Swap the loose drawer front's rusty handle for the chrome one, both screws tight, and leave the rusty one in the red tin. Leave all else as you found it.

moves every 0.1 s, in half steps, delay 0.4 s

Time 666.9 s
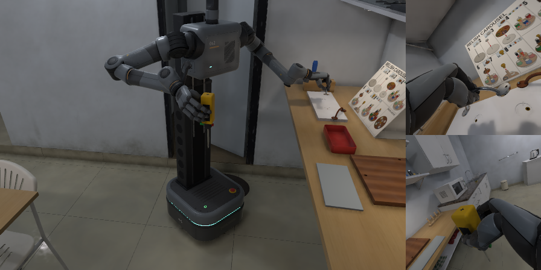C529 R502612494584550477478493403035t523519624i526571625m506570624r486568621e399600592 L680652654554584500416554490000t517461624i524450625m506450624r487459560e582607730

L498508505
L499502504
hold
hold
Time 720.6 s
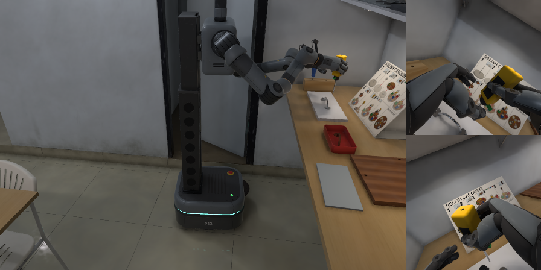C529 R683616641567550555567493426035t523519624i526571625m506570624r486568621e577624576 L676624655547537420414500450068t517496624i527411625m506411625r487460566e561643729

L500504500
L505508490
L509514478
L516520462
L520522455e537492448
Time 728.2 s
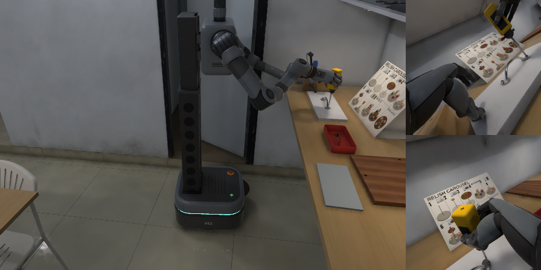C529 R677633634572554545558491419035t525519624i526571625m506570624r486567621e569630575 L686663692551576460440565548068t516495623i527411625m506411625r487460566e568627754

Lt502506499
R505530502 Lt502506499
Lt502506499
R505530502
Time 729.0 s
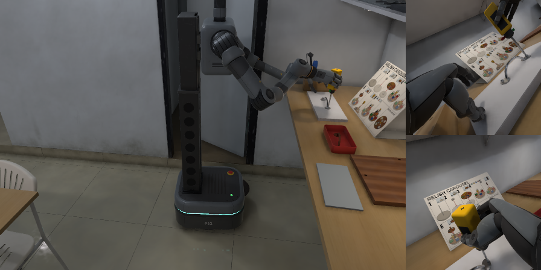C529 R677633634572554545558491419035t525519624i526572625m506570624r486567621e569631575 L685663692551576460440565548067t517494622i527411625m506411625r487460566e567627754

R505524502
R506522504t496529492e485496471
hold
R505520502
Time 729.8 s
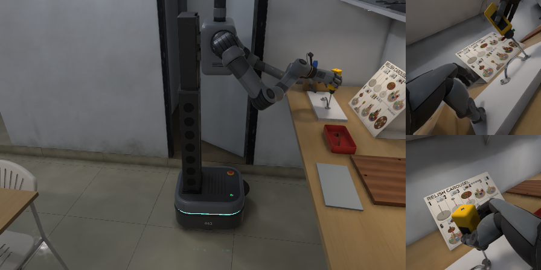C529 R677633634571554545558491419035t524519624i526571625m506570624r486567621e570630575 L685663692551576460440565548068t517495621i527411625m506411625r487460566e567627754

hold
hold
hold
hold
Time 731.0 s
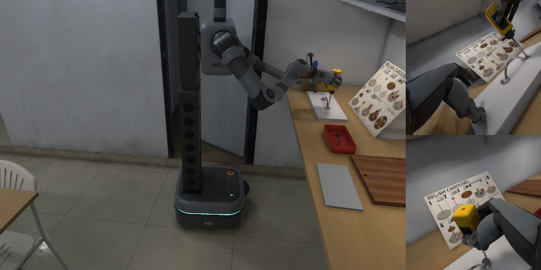C529 R677634634571554546559491419036t522519624i526572625m506571625r485569621e570630574 L685663692550576460440564548068t517495621i527411625m506411625r487460566e567627754

hold
Rt501528493r500493498 Lt500506500
hold
Lt500507500
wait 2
R504512501499504503500
R505504502499502503500
R505502502496498501500
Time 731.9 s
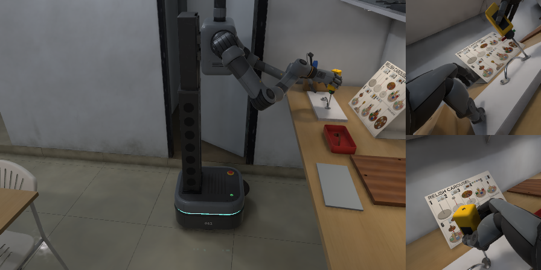C529 R677634634570554546559492420036t522519623i526572625m506571625r485570622e569630574 L685663692551576460440565548068t517496621i527411625m506411625r487460566e567627754

R504500501498496501500
R504500501498494501500t502528493m500489495
R504498501498494501500
R504498501499494498500
R503498503499494498500
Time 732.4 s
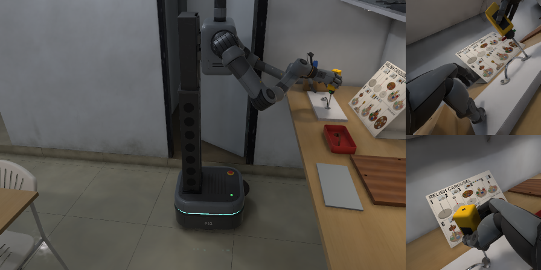C529 R677633634569555548561492421036t521519623i526572625m506571625r485570622e569630573 L686663692550577460440564548068t517496621i527411625m506411625r487460566e567627754

R503498503497492499500t503529492m500491496 Lt499507499
R503496501498492501500
R503496501500492500500 Lt498507499
R501500502500492500500
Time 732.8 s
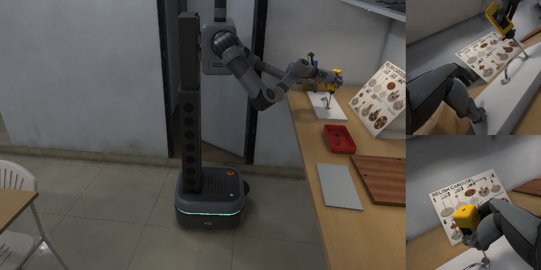C529 R677633634565555552566492425036t522518624i526571625m506570624r485569621e569629571 L686663692550577460440564548068t518496621i527411625m506411625r487460566e567626755

R503498501
R503494501
R503492503e487488469
R503494503
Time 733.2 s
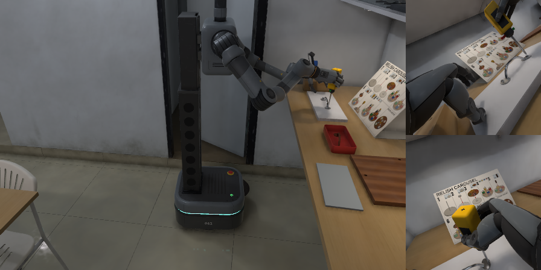C529 R677632634562555556571492430036t523518624i526571625m506569623r486567621e568627569 L686663692550577460440564548069t517497621i527411625m506411625r487460566e567626754

R503498503
hold
hold
hold
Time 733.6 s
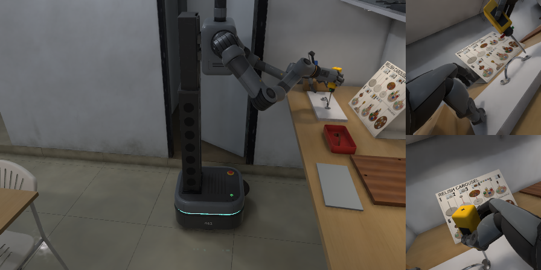C529 R677630634561555557572491431036t523518624i526571625m506569623r486567621e569626567 L686663692550577460440564548069t517497621i527411625m506411625r487460566e567626754

hold
R502504506
R500504506
Lt499507500
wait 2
R503496503500504500500
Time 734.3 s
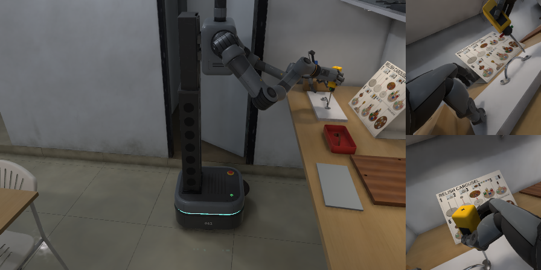C529 R677630634561555557572491431036t523518624i526571625m506569623r486567621e569626567 L686663692550577460440564548069t517497621i527411625m506411625r487460566e567626754

R503486503500510500500 Lt498508499
R503472503500518500500
R504462511499524498500t501530492m500492498r500497499
R509466543499520498500e520498525
R516480579500514500500e530494542 Lt499508499
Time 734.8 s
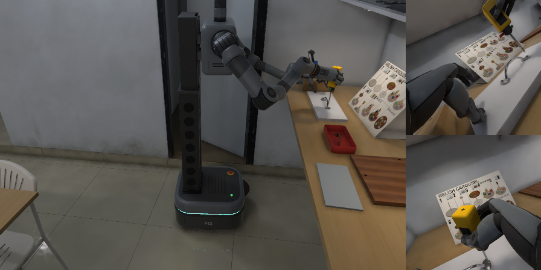C529 R677629634562555556570491430036t523518624i526571625m506569623r486567621e569626568 L686663692550577460440564548069t517497621i527411625m506411625r487460566e567626754

R521492599e531494550
R521500605e527492550
R520504603e522490549
R520506597e516490545 Lt498509499
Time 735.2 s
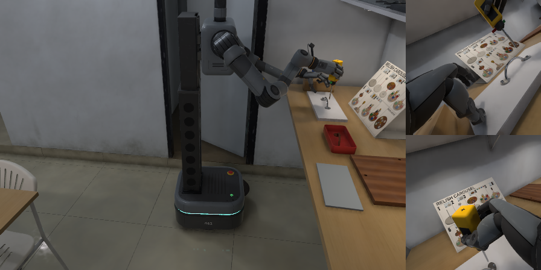C529 R678621642571554546559491420036t523518624i526571625m506569624r486567621e577626580 L686663692550577460440564548069t516497621i527411625m506411625r487460566e567626754

R516524575e505498526
R509542550e494508502 Lt498509499
R506542523 Lt498510499
R505534509
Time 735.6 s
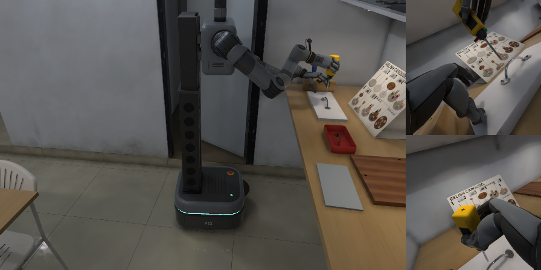C529 R682620661571554545558491419036t523518624i526571625m506569624r486567621e584623593 L686663692550577460440564548069t517497621i527411625m506411625r487460566e567626754

R504520501 Lt498510499
Lt498510499
Lt498510499
R504504505
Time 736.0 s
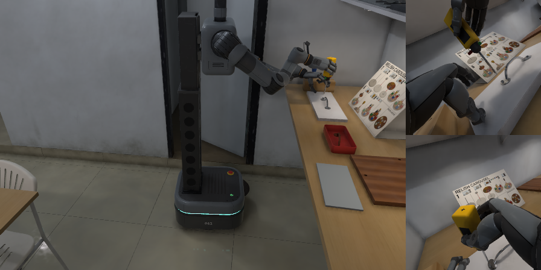C529 R683627670571554545558491419036t523518624i526571625m506569624r486567621e585622603 L686663692550577460440564548069t517497621i527411625m506411625r487460566e567626754

R504506505
R502512506503502501500
R500520506
R502520506 Lt499510499
R504518505
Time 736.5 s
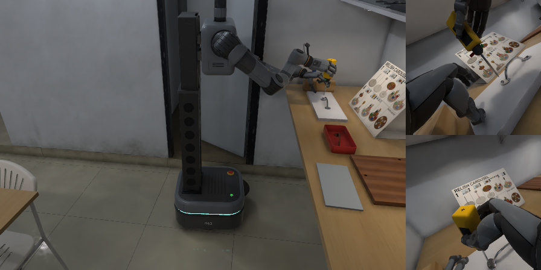C529 R683628670571554545558491419036t523518624i526571625m506569624r486567621e584623602 L686663692550577460440564548070t516498621i527411625m506411625r487460566e567626754

R504518505
R504518505
R505520502
R505524502
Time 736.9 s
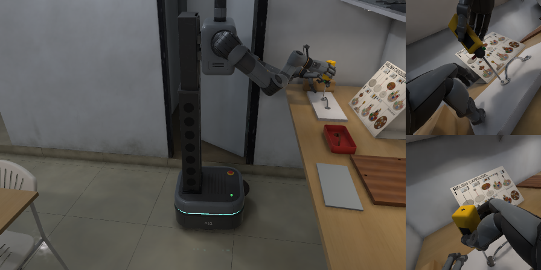C529 R683631670571554545557492419036t523518624i526571625m506569624r486567621e584624603 L686663692550577460440564548070t516498621i527411625m506411625r487460566e567626754

R507528502
R508530504
R508530504
R508530504
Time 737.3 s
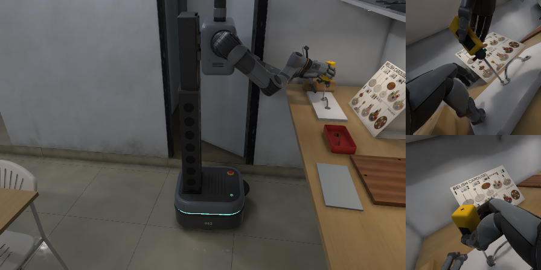C529 R683632670572553545558491419035t524518624i526571625m506569624r486567620e583624603 L686663692550576460440565548070t516498621i527411625m506411625r487460566e568627754

R508530504
R508532504t495530491m500493498 Lt500511498
hold
hold
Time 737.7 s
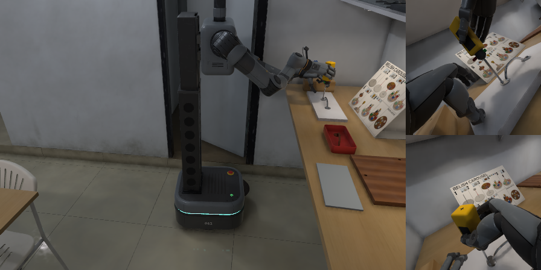C529 R682633670572552545558491419035t525518624i526571625m506569624r486567620e583624603 L685663692551576460440565548070t516498621i527411625m506411625r487460566e567627754

Lt501510499
Lt501509499
R510532503 Lt501510499
Lt501509499
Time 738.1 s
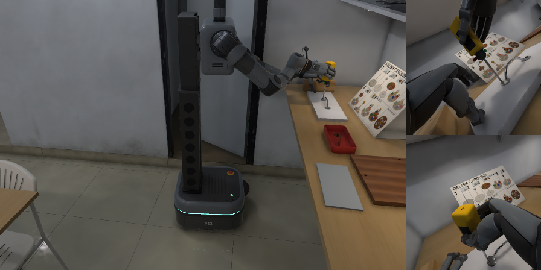C529 R682633670572552545558491419035t524519624i526572625m506570624r486568620e583624603 L685663692551576460440565548071t516499621i527411625m506411625r487460566e567627754

R507532502 Lt501510499
Lt501509499
R509534501 Lt501510499
Lt501509499
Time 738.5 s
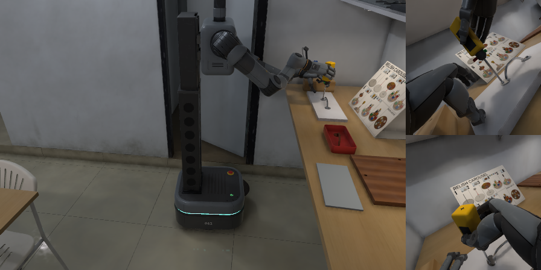C529 R682633670572552546558491419035t524519624i526572625m506570624r486568620e583625603 L685663692551576460440565548071t516499621i527411625m506411625r487460566e567627754

R510528503 Lt501510499
R510524503 Lt501509499
Lt500510498
hold
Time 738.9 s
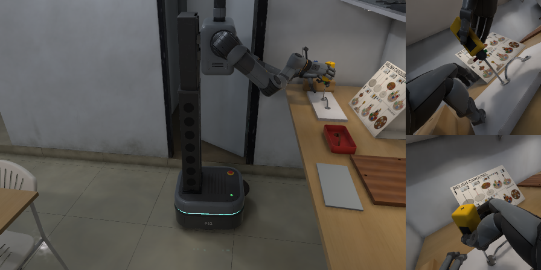C529 R682633670572552546558491419035t524519624i526572625m506570624r486568620e583625603 L685663692551576460440565548071t517499621i527411625m506411625r487460566e567627754

hold
hold
Lt500509499
Lt500510499
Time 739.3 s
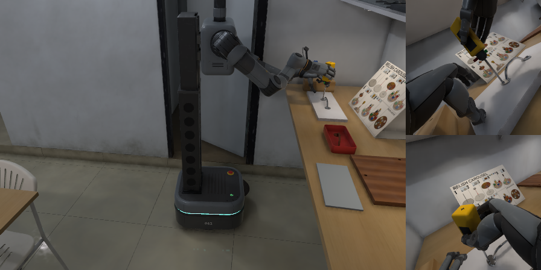C529 R682633670572552546558491419035t523519624i526572625m506570624r486568620e583625603 L685663692551576460440564548071t517499621i527411625m506411625r487460566e567626754

Lt500509499
Lt500510499
Lt500508499
Lt499510499
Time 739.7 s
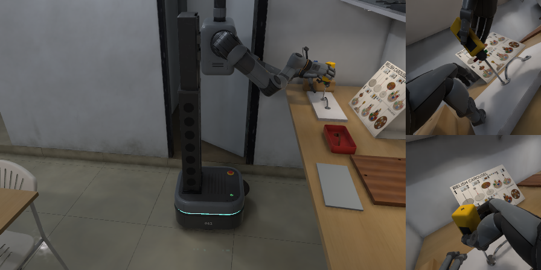C529 R682634670572553546558492419035t523519624i526572625m506570624r486568621e583625603 L686663692551576460440565548071t517499621i527411625m506411625r487460566e567627754

Lt500508499
Lt499510499
R508522499t501529492i499482495 Lt499508499
Lt499509498
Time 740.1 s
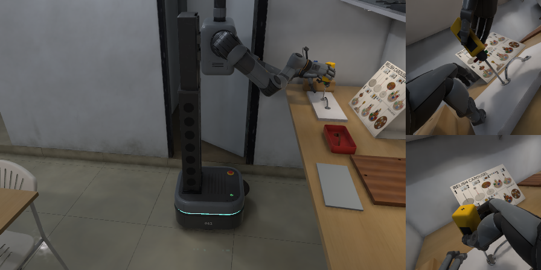C529 R682634671571552546558492419036t522519623i526572625m506571624r485570621e583625603 L685663692550576460440564548071t517499621i527411625m506411625r487460566e567626754

hold
hold
Lt499510499
Rt502528493 Lt499509499
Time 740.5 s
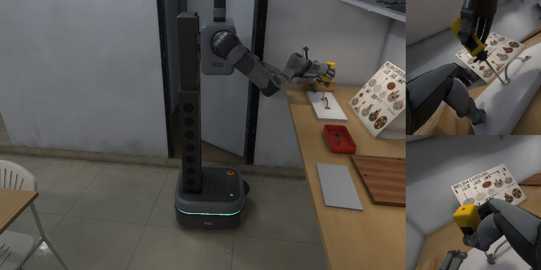C529 R682634671571552547559492420036t521520623i526572625m506572625r485571621e583625603 L685663692550576460440564548071t517499621i527411625m506411625r487460566e567626754

Lt499510499
Lt500508499
R508518499e495504468 Lt499510499
R506512500499504503500 Lt500508499
R506506500499500503500t503528493 Lt499510499
R506504500498498501500 Lt499508499
R507502502498496501500 Lt499509499
R505500502498494501500 Lt499508499
R505500502498494501500t504529492m500490496 Lt499509499
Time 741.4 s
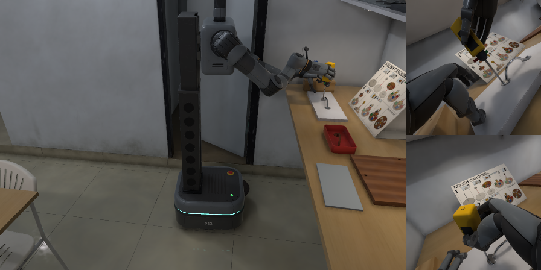C529 R682633671571553548560492420036t521520623i526572625m506572625r485571621e583624602 L685663692550576460440565548071t517499621i527411625m506411625r487460566e567626754

R505500502500494500500 Lt498508499
R505500502500494500500
R505498502500492500500 Lt498509498
R505498502500492500500
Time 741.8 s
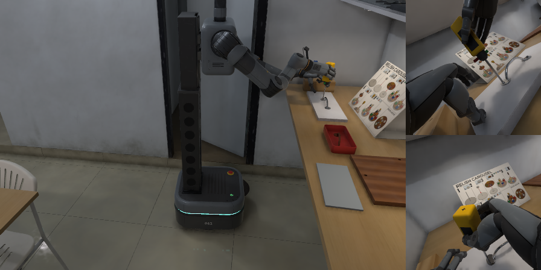C529 R682633670567554551565492424036t522519623i526572625m506571625r485570621e583624599 L686663692550577460440564548071t517499621i527411625m506411625r487460566e567626755

R503496503500492500500
R503502503500492500500 Lt498508499
R503500503 Lt497510499
R503496503 Lt498508499
